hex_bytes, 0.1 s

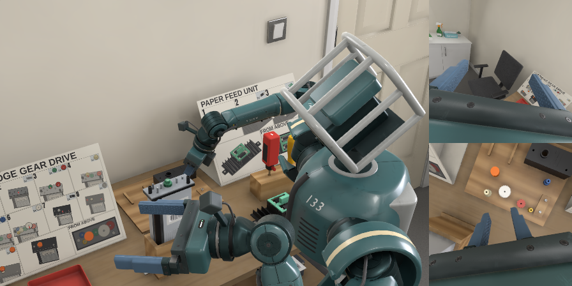R -83 1016 1500, -38 91 15, 37 0 93, 37. L -122 587 706, -97 11 20, 19 -7 98, 110. Base. Camera 1184, 0 52 86, 100 0 0

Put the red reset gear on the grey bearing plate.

7B78998EC7D97D9867AAE800800800800800800000800800800
